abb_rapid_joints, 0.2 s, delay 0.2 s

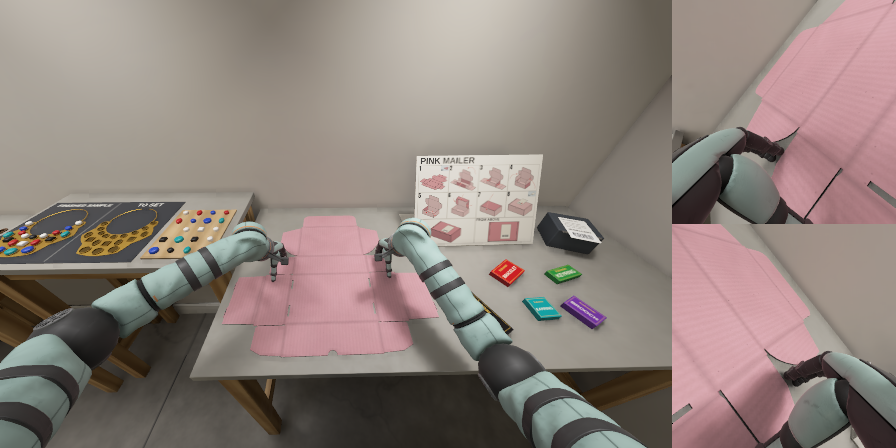R joints 50 19 -15 77 48 -92 44, 641 -161 14, -5 -1 -100, 99 15 -5, 81, tips 13 -10 103, 18 89 104, 2 93 105. L joints 63 42 -53 80 64 -75 64, 633 163 14, -5 1 -100, -99 13 5, 81, tips 13 10 103, 18 -89 104, 3 -93 104. Torso joints 210. Base. Camera 173 -2 544, 78 -2 -62, -2 -100 0
T_ROB_R: MoveAbsJ [50.4,19.3,-15.1,76.5,47.6,-91.8,43.6], vmax, fine, tool0;
T_ROB_R: g_MoveTo 80.6;
T_ROB_R: Set_thumb [12.7,-10.3,103.3];
T_ROB_R: Set_index [17.8,89.1,104.2];
T_ROB_R: Set_middle [2.4,92.9,104.9];
T_ROB_L: MoveAbsJ [63.2,41.6,-52.8,80.1,64.3,-74.9,64.2], vmax, fine, tool0;
T_ROB_L: g_MoveTo 80.6;
T_ROB_L: Set_thumb [12.7,10.3,103.3];
T_ROB_L: Set_index [17.8,-89.4,104.1];
T_ROB_L: Set_middle [3.4,-92.7,104.4];
Set_torso [210.1];
Set_base [0.0,0.0,0.0];

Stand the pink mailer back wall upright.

T_ROB_R: MoveAbsJ [48.8,19.4,-15.1,79.5,49.1,-93.8,43.4], vmax, fine, tool0;
T_ROB_R: Set_thumb [12.6,-10.3,103.3];
T_ROB_R: Set_index [17.8,89.0,104.3];
T_ROB_R: Set_middle [3.5,86.5,105.9];
T_ROB_L: MoveAbsJ [61.4,43.5,-52.7,85.3,64.0,-77.8,69.0], vmax, fine, tool0;
T_ROB_L: Set_index [17.8,-89.0,104.3];
T_ROB_L: Set_middle [3.4,-87.1,106.0];
Set_base [-0.1,-0.1,0.0];
